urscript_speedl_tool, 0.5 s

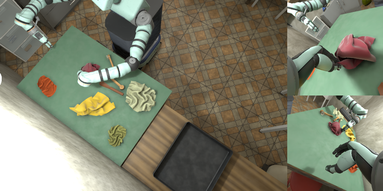R -656 1152 653, 0 100 0, 70 0 -71, 40, tips 13 13 105, 18 66 105, 3 66 105. L -408 1199 430, 0 100 0, 75 0 -67, 0, tips 12 -32 105, 18 -41 105, 5 -42 105. Base. Camera 1245, -1 97 25, 100 1 0

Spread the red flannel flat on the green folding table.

speedl(in_tool([0.000, 0.000, 0.000, 0.00, 0.00, 0.00]), a=5) # right
rq_move(128) # right
set_thumb([0.000, 0.000, 0.000]) # right
set_index([0.000, 0.000, 0.000]) # right
set_middle([0.000, 0.000, 0.000]) # right
speedl(in_tool([0.000, -0.001, -0.051, 0.00, 0.00, -0.03]), a=5) # left
rq_move(255) # left
set_thumb([0.000, 0.000, 0.000]) # left
set_index([0.000, 0.000, 0.000]) # left
set_middle([0.000, 0.003, -0.002]) # left
set_base([0.000, 0.000, 0.000])
